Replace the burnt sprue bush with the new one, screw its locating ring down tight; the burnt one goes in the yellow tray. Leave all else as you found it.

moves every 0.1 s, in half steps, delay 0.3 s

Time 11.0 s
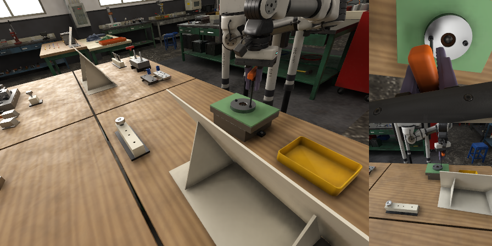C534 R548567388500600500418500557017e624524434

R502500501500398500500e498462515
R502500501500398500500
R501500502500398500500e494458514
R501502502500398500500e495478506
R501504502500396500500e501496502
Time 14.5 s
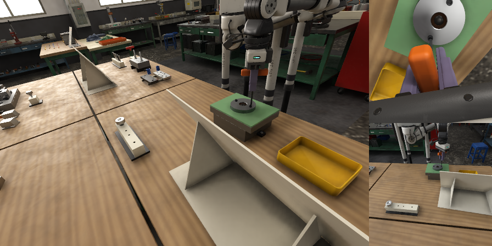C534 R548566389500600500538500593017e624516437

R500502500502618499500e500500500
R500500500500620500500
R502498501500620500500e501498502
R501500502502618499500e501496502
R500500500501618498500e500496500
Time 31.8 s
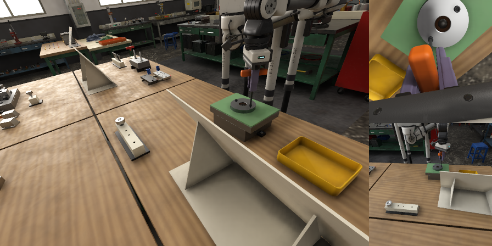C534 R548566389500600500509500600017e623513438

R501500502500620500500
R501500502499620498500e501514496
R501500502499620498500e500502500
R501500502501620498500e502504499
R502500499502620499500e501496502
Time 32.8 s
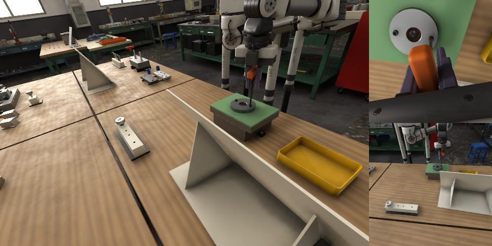C534 R548566389500600500577500436017e624523434

R500500500502620499500e499504498
R502500499502620499500e498494501
R499500498500620500500e499504498
R499500498500618500500e501494502
R499500498500618500500e500500500
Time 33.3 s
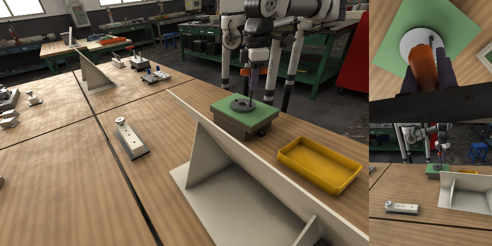C534 R548566389500600500475500403017e625524434

R500498500500620500500e501498502
R500500500500620500500e501498502
R499500498499620498500e498510494
R499500498499620498500e498498499
R498500501502612499500e498498499
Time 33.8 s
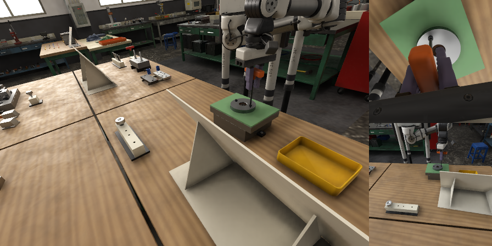C534 R548566389500600500402500479017e625523434

R500504500502570499500
R500508500
R500508500500504500500
R500506500500492500500
R502504499500450500500e500482506
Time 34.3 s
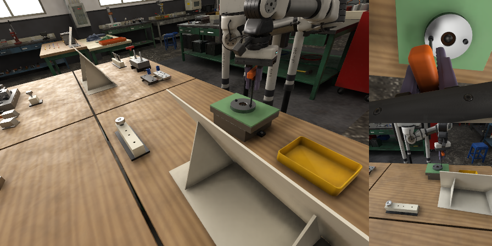C534 R548566388500600500421500561017e624524434

R502502499500406500500
R502502501500386500500e500462515
R502502501499380498500
R502502501499380498500
R502502501500382500500
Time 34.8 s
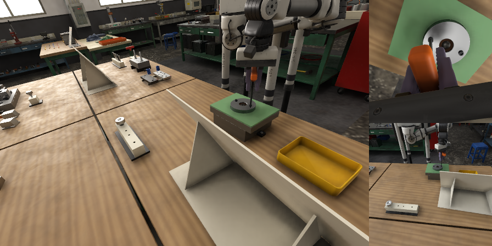C534 R548567388500600500402500520017e625522435

R501502502500382500500
R501502502499380498500e497486505
R501502502499380498500
R501502502500380500500e500500500
R501502502500380500500
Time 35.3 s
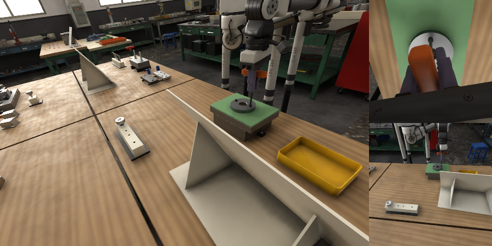C534 R548567389500600499439499421017e624514438

R499502502500382500500e501508496
R499502502500382500500
R498502501501380502500e501508496
R498502501501380502500
R498502501501382502500e499506496
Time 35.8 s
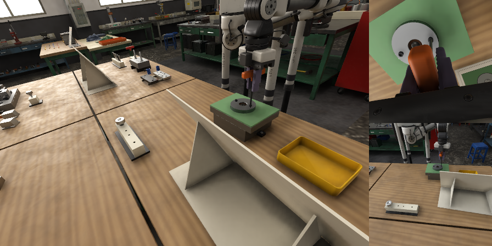C534 R548567389500600499544499410017e624513438

R498502501500380500500
R498502501500380500500e499504496
R500502500500380500500
R499502498499382502500e501508498
R499502498499382502500
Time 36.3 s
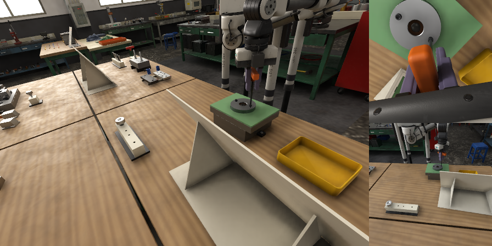C534 R548567389500600500599500489017e623512438

R499502498500380500500e498496501
R499502498500380500500e500512494
R499502498500388500500
R502502499498430501500
hold
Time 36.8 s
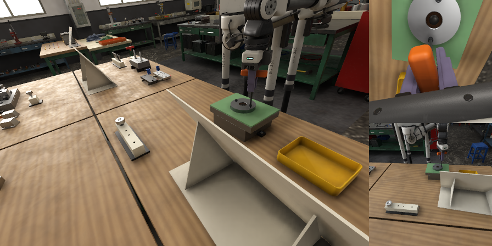C534 R548567389500600500554500584017e623512438

R500502500499496498500
hold
hold
R502496499
R502490499500508500500
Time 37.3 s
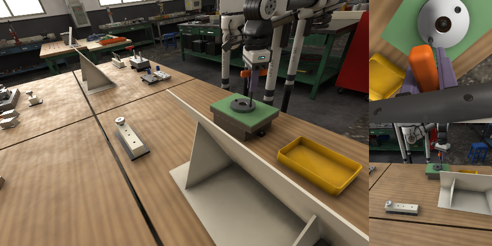C534 R548567389500600500503500600017e623512438

R500488500500548500500
R500494500500594500500
R500500500502616499500e503542482
R498500501501620498500
R499500502499620498500
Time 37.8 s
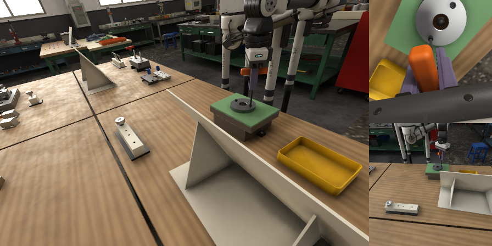C534 R548565389500600499527501596017e624513438

R501500502502618499500e503518495
R502500499502618499500e501496502
R500498500499620498500e500498500
R501500502499620498500e501498502
R502500501502620499500e500502500
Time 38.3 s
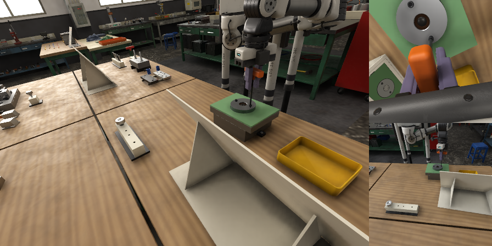C534 R548566389500600500598500519017e624523434

R502500499502618499500e501494504
R500500500500618500500e500502500
R502500499500620500500e501496502
R502500499500620500500e500500500
R502498499499620498500e499508496
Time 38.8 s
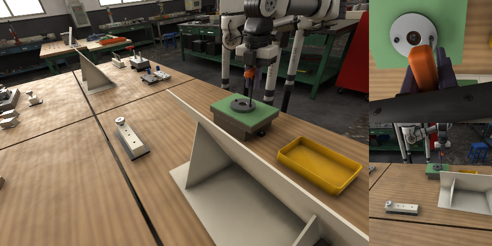C534 R548566389500600500560500420017e624523435

R499500498499620498500e499504498
R499500498502620499500e499504498
R500500500502618499500e499490502
R499500498500618500500e500500500
R499500498500620500500e500498500
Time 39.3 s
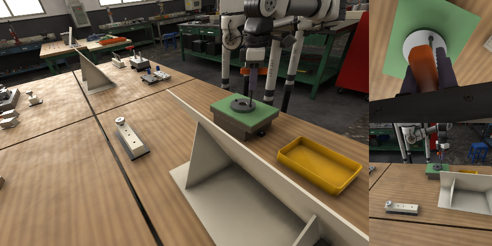C534 R548566389500600499455500411017e625523434

R500500500502620499500e500500500
R500500500502620499500e499504498
R498500501500620500500e498496501
R498500499500612500500e499502498
R500504500500570500500
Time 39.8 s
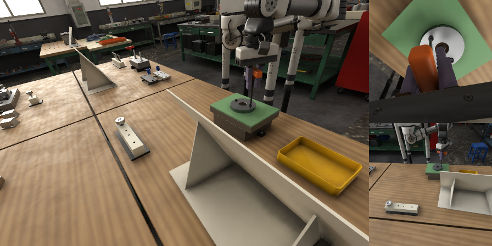C534 R548566388500600500401500490017e624523434

R500508500500526500500
R500508500
R500506500500492500500
R500504500500450500500e499486504
R502502499500406500500e499468511
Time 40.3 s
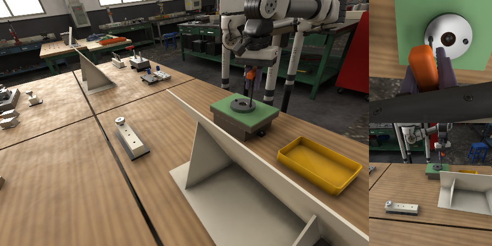C534 R548567388500600500421500562017e625525434

R502502501500384500500e498460515
R502502501500380500500
R502502501500380500500
R502502501500380500500
R501502502499382498500
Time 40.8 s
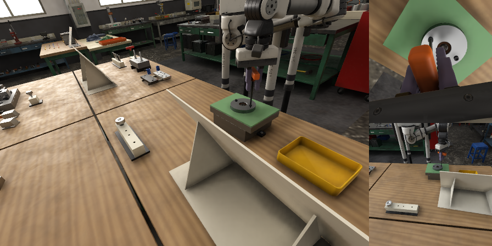C534 R548567388500600500400500497017e624520436

R501502502500382500500e497486503
R501502502500380500500
R501502502500380500500e499502498
R501502502500380500500
R499502502500382500500e501508496
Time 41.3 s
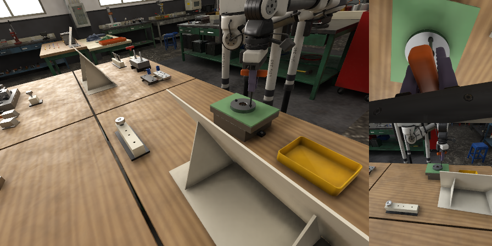C534 R548567389500600499448499415017e624514438

R499502502501382502500
R498502501501380502500e499506496
R498502501501380502500
R498502501500380500500e499502496
R498502501501380502500
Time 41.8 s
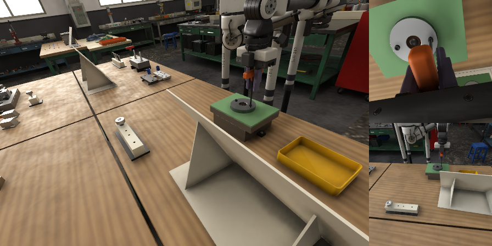C534 R548567389500600499554499416017e624513438

R498502499501382502500e499502498
R499502498501382502500
R499502498500380500500e501508496
R499502498498380501500
R499502498498380501500e498496501
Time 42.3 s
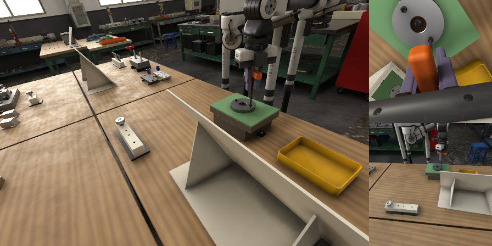C534 R548567389500600500598500522017e624513438

R499502498498380501500e503512497
R499502498500390500500
R501502498500430500500
hold
hold
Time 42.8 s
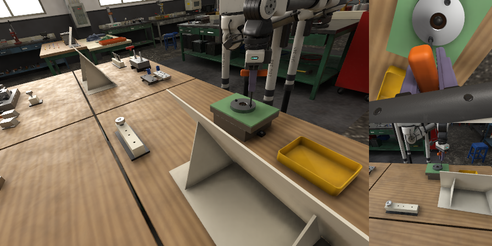C534 R548567389500600500524500597017e623513438

hold
R500494500500500500500
R500490500499506498500
R500490500499548498500
R500494500500594500500
R500498500502616499500e505544484
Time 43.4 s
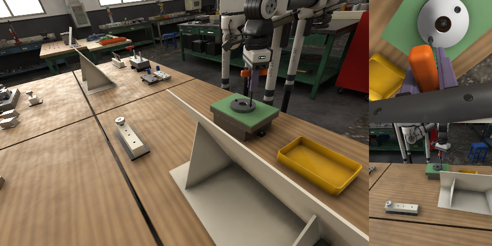C534 R548566389500600500503500600017e623512438

R498500501502620499500
R499500502500620500500e502538487
R501500502500620500500e501512498
R502500501499620498500e500500500
R502500499501618498500e499502498
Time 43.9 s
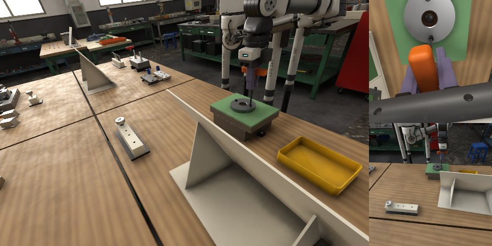C534 R547565389500600500581500559017e624520435

R500500500502618499500e500498500
R500500500502620499500e502506499
R502500501500620500500e501496504
R502500499500620500500e502504501
R502498499499618498500e501494502
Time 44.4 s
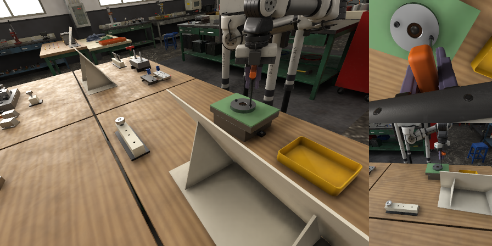C534 R548565389500600500589500454017e624523434

R500500500500618500500e498496501
R500500500500620500500e500502500
R501500498500620500500e500502500
R501500498499620498500e499504498
R500500500501620498500e498492501
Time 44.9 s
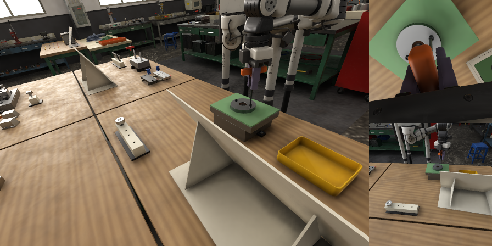C534 R548565389500600500498500400017e625522435

R498500501502620499500e499504498
R499500498502618499500e501494502
R499500498500620500500e500500500
R500498500500620500500e499508496
R500500500502620499500e499504498
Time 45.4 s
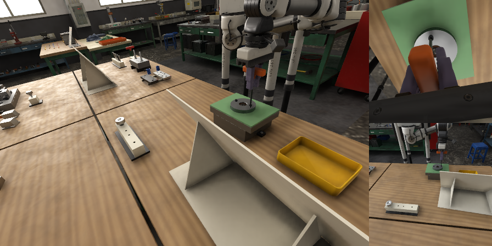C534 R548565389500600500414500448017e624523434

R499500498502612499500e499506496
R498504501500570500500
R498508501
R500508500500504500500
R500506500500494500500
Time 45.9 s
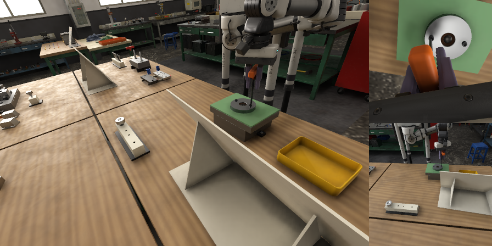C534 R548565388500600500418500558017e624524434

R502504499500452500500e500484506
R502502499500408500500e500464513
R502502501500388500500
R502502501500384500500
R502502501500384500500
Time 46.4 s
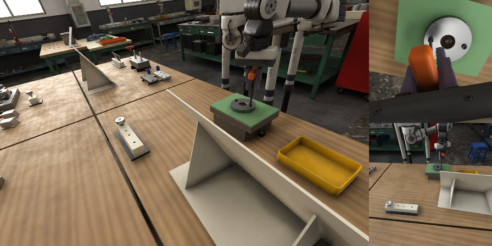C534 R548567388500600500413500550017e624524434

R501502502500384500500e497468511
R501502502500384500500
R501502502500384500500e497484505
R501502502500384500500
R501502502500384500500e498496501
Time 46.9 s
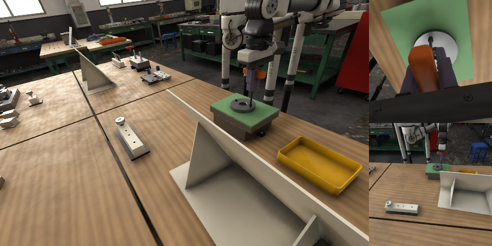C534 R548567389500600500421499439017e624516437

R499500502500384500500e498498499
R499500502500384500500e499504496
R498500501500384500500
R498500501501386502500e499504498
R500500500501384502500e499506498
